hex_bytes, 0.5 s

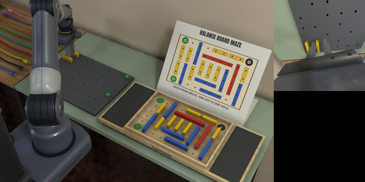R -350 1045 1410, 0 100 -1, -40 -1 -92, 26. Base. Camera 1130, -1 68 73, 100 2 0

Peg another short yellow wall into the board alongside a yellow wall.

60C71B9337F880CA4BC39800800800
